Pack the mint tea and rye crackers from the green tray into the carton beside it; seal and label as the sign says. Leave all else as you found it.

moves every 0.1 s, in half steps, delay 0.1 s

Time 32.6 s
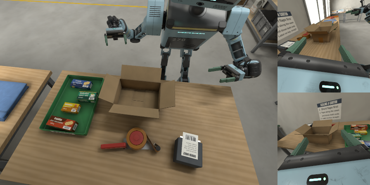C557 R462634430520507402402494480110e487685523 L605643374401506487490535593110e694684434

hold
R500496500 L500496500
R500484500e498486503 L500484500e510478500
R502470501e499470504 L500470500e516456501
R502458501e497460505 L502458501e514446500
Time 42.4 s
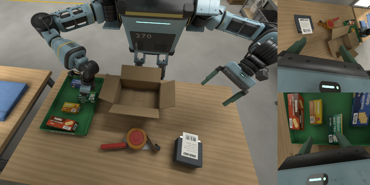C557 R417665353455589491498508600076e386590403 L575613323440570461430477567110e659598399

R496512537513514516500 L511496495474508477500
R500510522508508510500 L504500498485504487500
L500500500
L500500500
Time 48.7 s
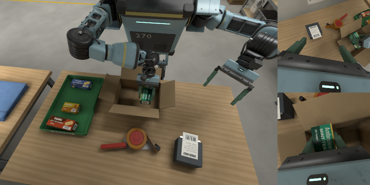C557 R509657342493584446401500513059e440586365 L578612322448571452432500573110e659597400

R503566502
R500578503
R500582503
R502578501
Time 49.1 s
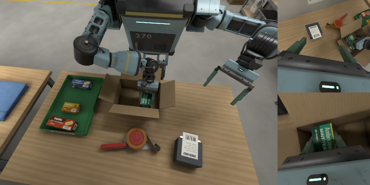C557 R509670342493584446401500513059e442594365 L578612322448571452432500573110e659597400

R500568500
R500548500
R499528502
R499512502
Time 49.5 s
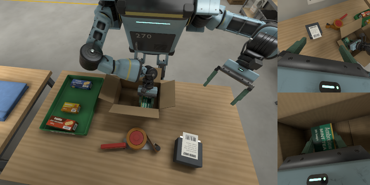C557 R509683342493584446401500513059e444603365 L577612322448571452432500573110e659597400

R500502500
hold
hold
hold
R500500500500500500517
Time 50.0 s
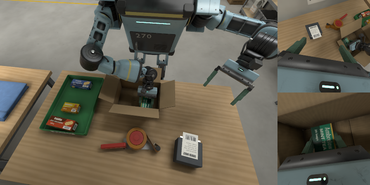C557 R509684342493584446401500513059e444604366 L577612322448571452432500573110e659597400

hold
hold
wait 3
R500494500
R500472500
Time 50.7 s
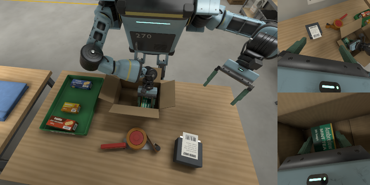C557 R509684342493584446401500513076e444604366 L577612322448571452432500573110e659597400

R500446500e493458495
R500416500
R497398498
R476398488498510499500
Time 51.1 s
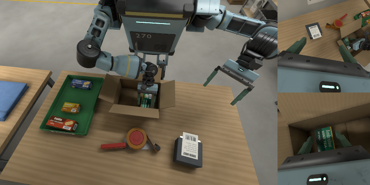C557 R509670342493584446401500513076e441592365 L577612322448571452432500573110e659597400

R450412477495522497500
R425430465490534493500
R407448455489542492500
R396458449489546492500
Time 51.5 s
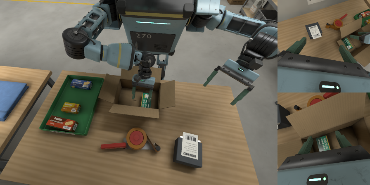C557 R497652336486581444405505531076e429584369 L578612322448571452432500573110e659597400

R393464450490546493500e436480529
R392470452492546494500
R390476455493546493500
R388490461496548492500
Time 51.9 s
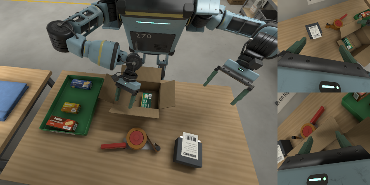C557 R476645326473579445419512558076e419581373 L577612322448571452432500573110e659597400

R384502463500548493500
R385516469502546494500e464510524
R388524475505546493500e468514521
R389534481507544493500e477516516
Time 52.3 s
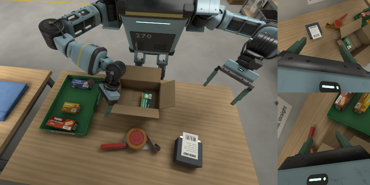C557 R448646317458581459450517585076e407584380 L577612322448571452432500573110e659597400

R391542485509542494500e481522513
R390544489510542497500e486526510
R395548493511542498500e495528504
R394548494511542498500e499526502
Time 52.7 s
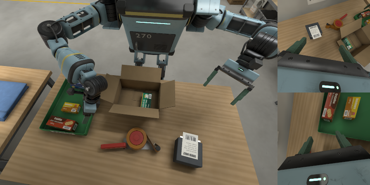C557 R427654314452585478477512596076e404588383 L577612322448571452432500573110e659597400

R393544496511540498500
R396542498511538498500
R406532498508536499500
R428522501506528499500
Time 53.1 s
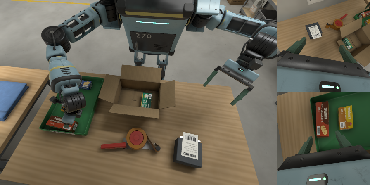C557 R401665313451587504511502599076e406596381 L577612322448571452432500573110e659597400

R456512501503518500500
R478504500502508501500
R493500500
R500500500499500502500
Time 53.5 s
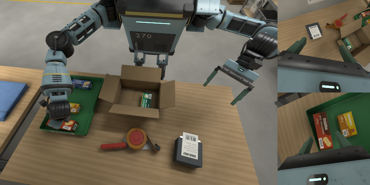C557 R392667314452587512523500597076e407598380 L577612322448571452432500573110e659597400

R500500500
hold
R497502500
R488516504
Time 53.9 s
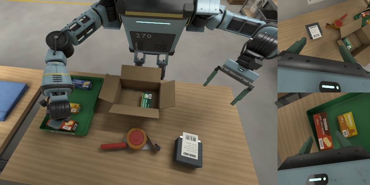C557 R392667314451587511523500597076e407598381 L577612322448571452432500573110e659597400

R477532508
R473544511
R473548508
R474546506
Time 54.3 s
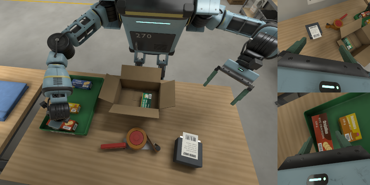C557 R387676315451587511523500597076e406603382 L577612322448571452432500573110e659597400

R478540504
R483532503
R486524502
R492512501
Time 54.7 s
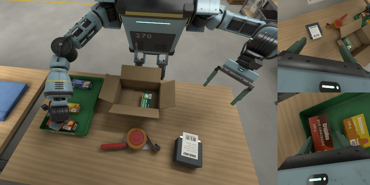C557 R382683316451587511523500597076e408607382 L577612322448571452432500573110e659597400

hold
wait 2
R500500500500500500496
hold
hold
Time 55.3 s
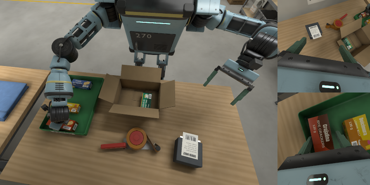C557 R382684316451587511523500597075e408607382 L577612322448571452432500573110e659597400

R500500500500500500496
hold
R500500500500500500496
hold
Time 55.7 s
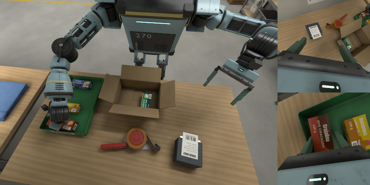C557 R382684316451587511523500597068e408607382 L577612322448571452432500573110e659597400

R500500500500500500496
hold
R502500501500500500496
hold
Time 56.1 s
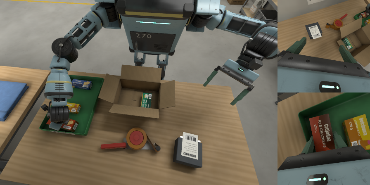C557 R382684316451587511523500597060e408607382 L577612322448571452432500573110e659597400

R500500500500500500496
hold
R500500500500500500496
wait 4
R500486500e496484499
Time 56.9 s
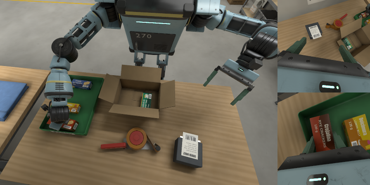C557 R382684316451587511523500597056e408607382 L577612322448571452432500573110e659597400

R500458500
R508430506501494498500
R525414520506484495500
R547410530510474492500
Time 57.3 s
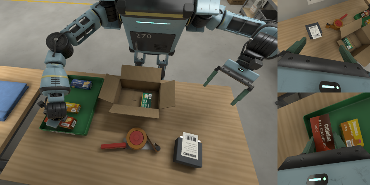C557 R385671318452587510517499599056e401598385 L577612322448571452432500573110e659597400

R568414535510464492500
R584424537510456492500e467450533
R595430532509452491500e477454526
R604438526505452493500e489462516
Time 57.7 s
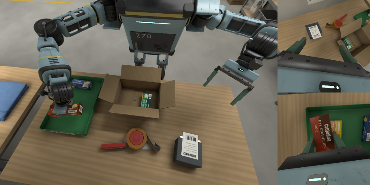C557 R399655325454589502490493599056e394590392 L577612322448571452432500573110e659597400

R610450521502452494500
R617458518499448494500
R618472519498448496500
R621478519494448498500e518482481
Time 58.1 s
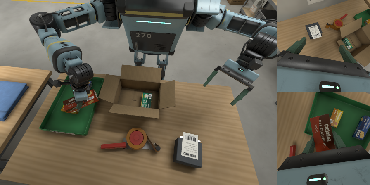C557 R427644330461590483449494586056e394583393 L577612322448571452432500573110e659597400

R623488523494446498500
R623498527494446498500
R622508532494446498500
R617518538493448500500
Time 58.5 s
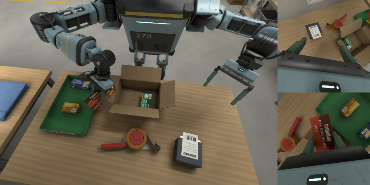C557 R453644336472589465419498559056e399582387 L577612322448571452432500573110e659597400

R616526544493448500500e541508463
R605532549496450499500e545510463
R595536552496454499500
R576532545496462499500
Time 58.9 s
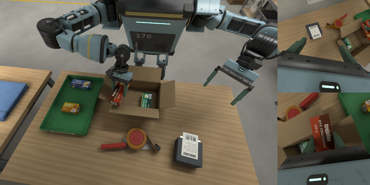C557 R474649345485587454404499529056e406583381 L578612322448571452432500573110e659597400

R552522534498474499500
R528514519500486500500
R511506508
hold
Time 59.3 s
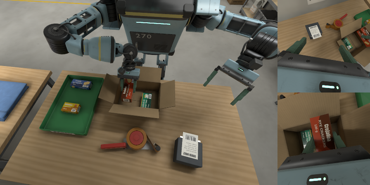C557 R484654352494587450401500513056e413587376 L577612322448571452432500573110e659597400

hold
R498498499
hold
R498504499
R498528499
R497556498
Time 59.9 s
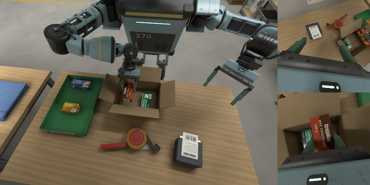C557 R484655352494587450401500513056e413589376 L577612322448571452432500573110e659597400

R497574498
R499582502
R499582502
R500574500
